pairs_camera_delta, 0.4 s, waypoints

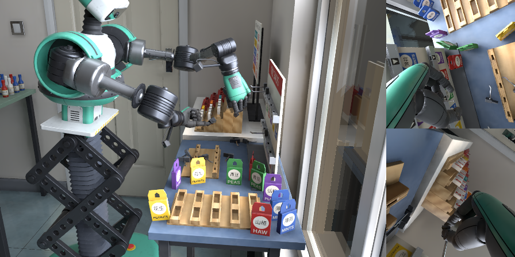R 57 -23 1487, 97 11 20, -18 -22 96, 0, tips 15 36 124, 17 52 126, 6 45 62, -10 42 56, -22 42 51. L 140 -67 1252, 8 59 81, -36 -74 57, 18, tips 15 -24 124, 15 -70 125, 6 -43 74, -10 -41 66, -22 -39 59. Base. Camera 583, 0 -94 -33

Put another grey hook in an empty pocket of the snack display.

R: position x=+7 y=-33 z=-46 rotation rx=-10.0 ry=+22.0 rz=-0.9 grip=+1 thumb thumb_x=+2 thumb_y=+10 thumb_z=-3 index index_x=+2 index_y=-10 index_z=-4 middle middle_x=+0 middle_y=+0 middle_z=+1 ring ring_x=+0 ring_y=+0 ring_z=+0 little little_x=+0 little_y=+0 little_z=+0 | L: position x=-4 y=+15 z=+9 rotation rx=+1.3 ry=-3.2 rz=+1.6 grip=-1 thumb thumb_x=+0 thumb_y=+0 thumb_z=+0 index index_x=+0 index_y=+0 index_z=+0 middle middle_x=+0 middle_y=+0 middle_z=+0 ring ring_x=+0 ring_y=+0 ring_z=+0 little little_x=+0 little_y=-1 little_z=+0 | base forward=+0 left=+0 turn_left=+0.0
